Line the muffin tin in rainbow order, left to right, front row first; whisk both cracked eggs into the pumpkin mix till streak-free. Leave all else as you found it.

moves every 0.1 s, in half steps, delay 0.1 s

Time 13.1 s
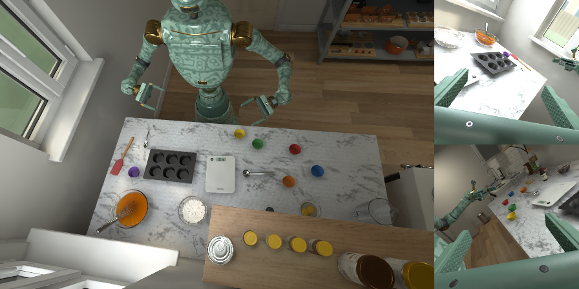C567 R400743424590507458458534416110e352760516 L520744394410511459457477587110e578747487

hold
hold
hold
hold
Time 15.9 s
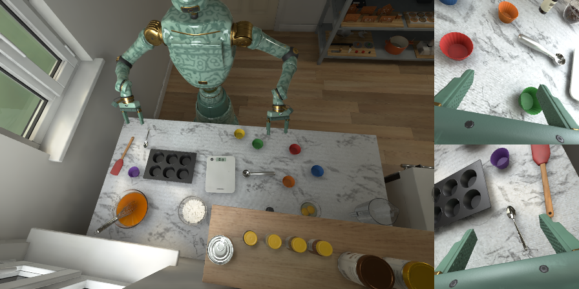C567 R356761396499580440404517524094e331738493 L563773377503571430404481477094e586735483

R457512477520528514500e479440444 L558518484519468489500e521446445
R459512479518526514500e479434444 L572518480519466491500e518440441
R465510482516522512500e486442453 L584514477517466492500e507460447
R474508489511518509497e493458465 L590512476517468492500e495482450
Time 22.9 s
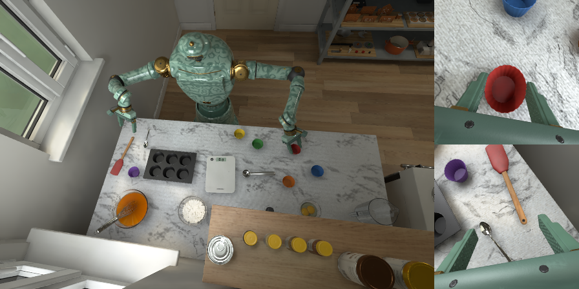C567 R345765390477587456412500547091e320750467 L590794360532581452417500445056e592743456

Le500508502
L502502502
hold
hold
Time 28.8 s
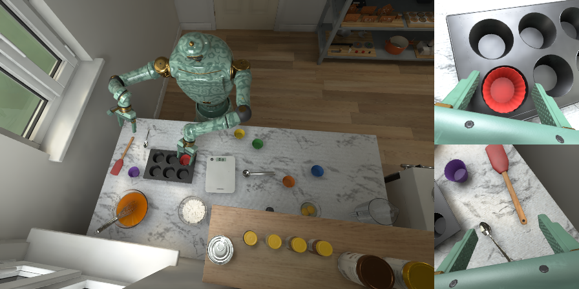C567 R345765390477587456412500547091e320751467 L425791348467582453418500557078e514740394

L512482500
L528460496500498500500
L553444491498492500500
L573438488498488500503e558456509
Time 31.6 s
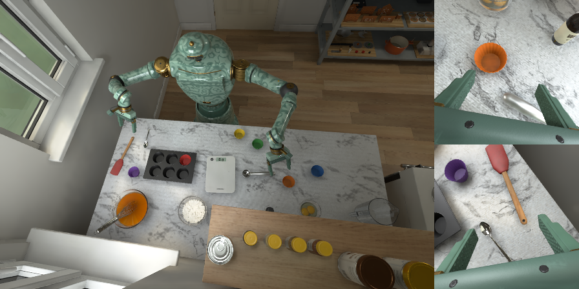C567 R345765390477587456412500547091e320751467 L565780323520578441405500468090e577738424

L540504495
hold
hold
hold
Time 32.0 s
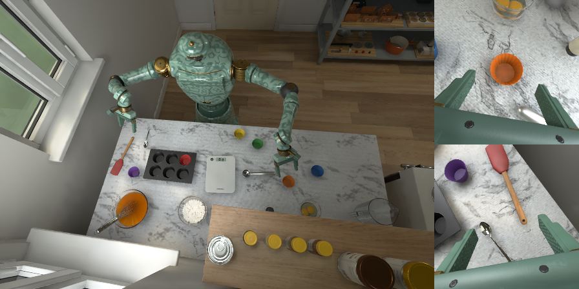C567 R345765390477587456412500547091e320751467 L570780322521578441406500466090e577739425

hold
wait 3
L498496502
hold
hold
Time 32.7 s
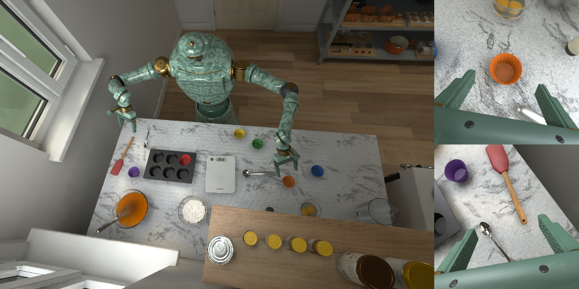C567 R345765390477587456412500547091e320751467 L569780322521578441406500466090e577739425

hold
L506516485
L512532470
L515546460
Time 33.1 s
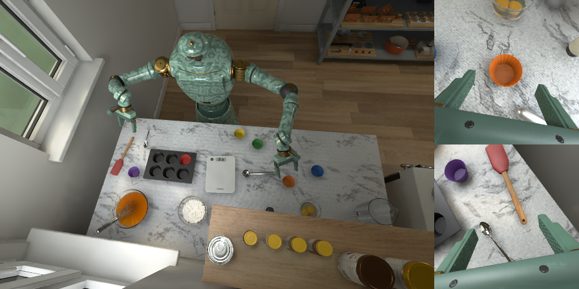C567 R345765391477587456412500547091e320751467 L571783319521578441406500466090e576740423

L515550460
L514546466
L509534477
L505518489
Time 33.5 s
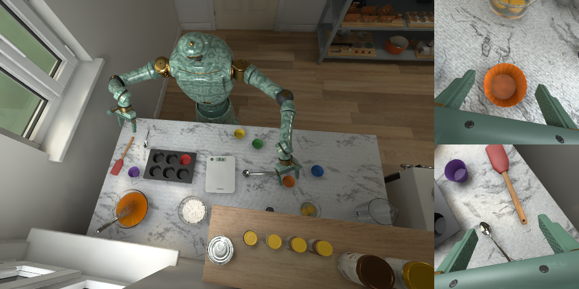C567 R345765390477587456412500547091e320751467 L573793312521578442406500466090e570744416

L502504498
hold
L502498502500498500465
hold
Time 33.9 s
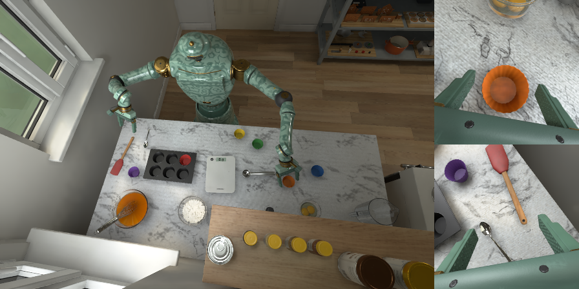C567 R345765390477587456412500547091e320751467 L573794312521578441406500466076e570745416

hold
hold
L498494500
L496468501500502500500e500480502
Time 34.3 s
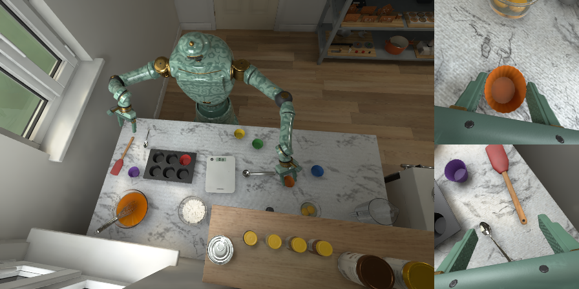C567 R345765390477587456412500547091e320751467 L573793311521578442406500465057e570745416

L488442504
L463424511500508498500
L434428517500512500500
L410452522500518500500
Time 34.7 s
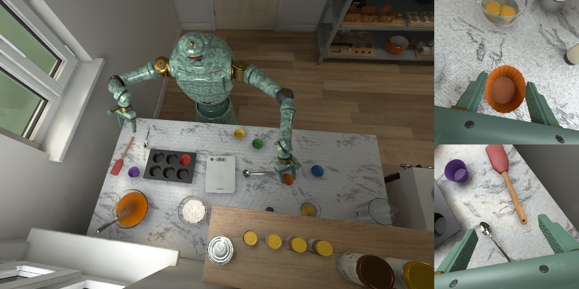C567 R345765390477587456412500547091e320751467 L566780313519578440405500470056e571738417

L395478526500522500500
L389494527500522500500
L387496527500522500500
L385498527500524500500
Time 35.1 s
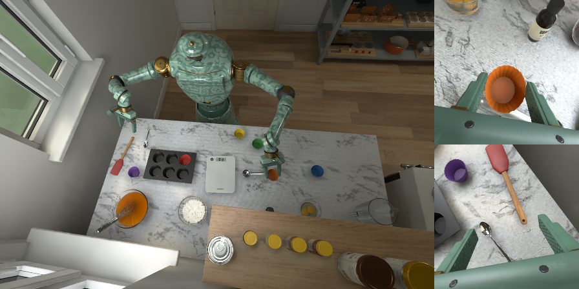C567 R345765390477587456412500547091e320751467 L544777318510578438401500485056e571737418

L383498528500524500500e484488486
L387500527500524502500
L387500527500524502500
L387500527500524500500
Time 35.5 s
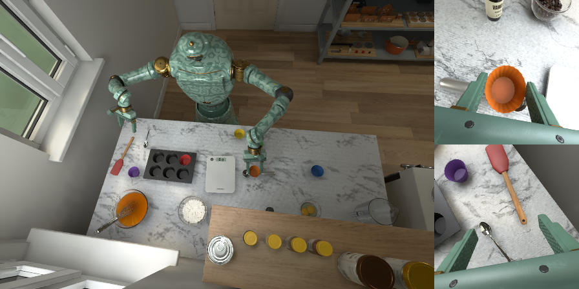C567 R345765390477587456412500547091e320751467 L520777324499578437400500502056e568735415

L385498529500524500500
L387500529502524500500
L387500529502522500500
L387498527500522500500e454490470
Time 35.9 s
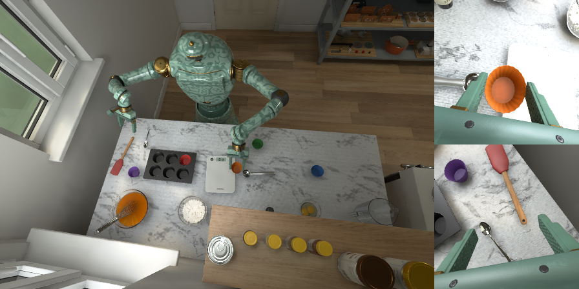C567 R345765390477587456412500547091e320751467 L496777330489578439402500519056e560734409

L387498529500524502500e454492472
L387498529500524502500e446490471
L387498529500524500500e444498471
L387498529498524500500e438498472
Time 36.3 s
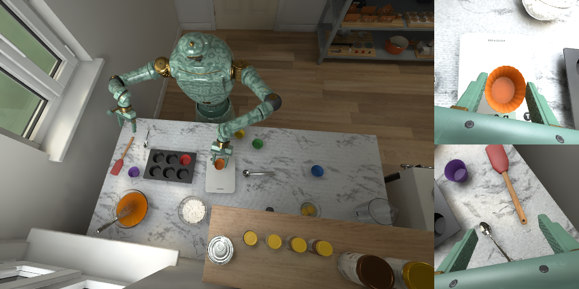C567 R345765390477586456412500547091e320751466 L472777336478578442406500535056e549732403

L387500531500524500500
L387498529500524500500
L387498531500522500500
L389500531500522502500
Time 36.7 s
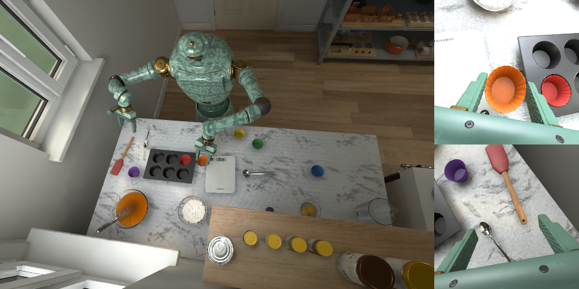C567 R345765390477587456412500547091e320751467 L449777342469578446413500550056e534732397

L389502531500522502500
L389504529500520500500
L389504529498516500500
L389510531498514502500
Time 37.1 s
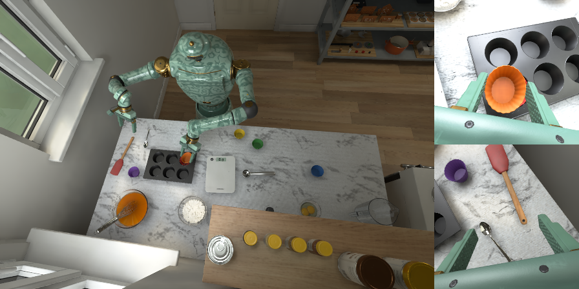C567 R345765390477587456412500547091e320751467 L425778348462578451421500562056e516733395

L397514528500512502500
L416512523500510500500
L438508516
L469504508498504502500
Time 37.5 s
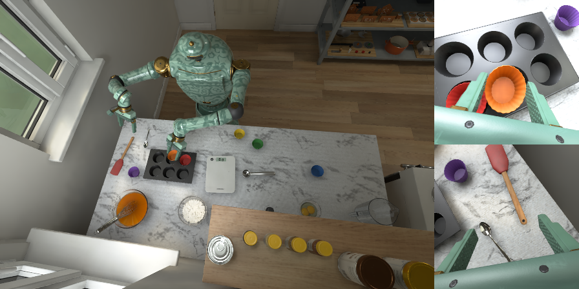C567 R345765390477587456412500547091e320751467 L407781353459578454426500567056e501736396

L490502503
L502498500500500500500
hold
hold
